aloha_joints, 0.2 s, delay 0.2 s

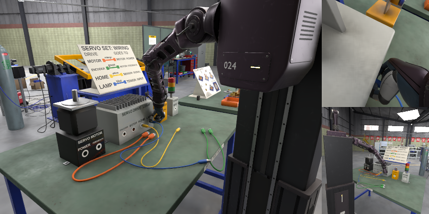R joints -3 75 -126 51 -99 -30 22, -60 -652 46, 53 -12 -84, -83 -24 -50, 4, tips 10 26 91, 15 48 93, 5 38 53, -9 36 47, -18 35 42. Torso joints 869. Base. Camera 527 257 471, -56 -78 -29, -81 58 -1
[-0.060, 1.311, -2.190, 0.896, -1.727, -0.523, 0.378, 0.05, 0.010, 0.026, 0.091, 0.015, 0.048, 0.093, 0.005, 0.038, 0.053, -0.009, 0.036, 0.047, -0.018, 0.035, 0.042, 0.869, 0.000, 0.000, 0.000]

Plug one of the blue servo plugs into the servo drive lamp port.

[-0.095, 1.318, -2.156, 0.935, -1.635, -0.536, 0.217, 0.00, 0.017, 0.046, 0.080, 0.021, 0.024, 0.071, 0.005, 0.038, 0.053, -0.009, 0.036, 0.047, -0.018, 0.035, 0.042, 0.869, 0.000, 0.000, 0.001]
